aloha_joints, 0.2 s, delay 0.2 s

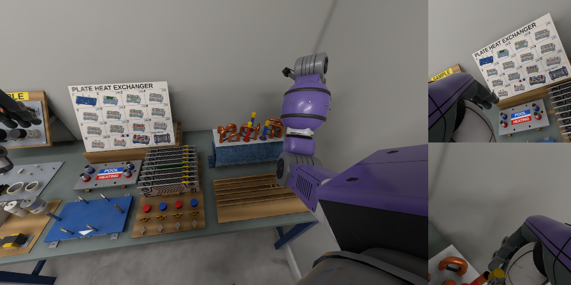R joints 49 26 31 94 -33 -110 36, 380 -587 277, -1 -2 -100, -8 -100 2, 8, tips 15 34 124, 24 56 125, 6 58 125, -10 44 55. L joints 125 58 -82 127 -99 91 -111, 409 168 444, 0 0 -100, -100 0 0, 96, tips 15 12 123, 21 -106 124, 4 -106 125, -13 -107 122. Torso joints 518. Base. Head -27 44. Camera 103 -37 609, 64 -33 -70, -46 -89 0
[2.181, 1.006, -1.436, 2.217, -1.729, 1.586, -1.941, 1.00, 0.015, 0.012, 0.123, 0.021, -0.106, 0.124, 0.004, -0.106, 0.125, -0.013, -0.107, 0.122, 0.857, 0.448, 0.535, 1.639, -0.581, -1.923, 0.629, 0.08, 0.015, 0.034, 0.124, 0.024, 0.056, 0.125, 0.006, 0.058, 0.125, -0.010, 0.044, 0.055, 0.518, 0.000, 0.000, 0.000, -0.473, 0.769]

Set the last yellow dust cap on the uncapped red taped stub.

[2.181, 1.006, -1.435, 2.217, -1.728, 1.586, -1.941, 1.00, 0.015, 0.012, 0.123, 0.021, -0.106, 0.124, 0.004, -0.106, 0.125, -0.013, -0.107, 0.122, 0.888, 0.429, 0.545, 1.610, -0.615, -1.889, 0.619, 0.00, 0.017, 0.047, 0.120, 0.022, 0.049, 0.123, 0.005, 0.053, 0.122, -0.010, 0.043, 0.056, 0.517, 0.000, 0.000, 0.000, -0.473, 0.769]
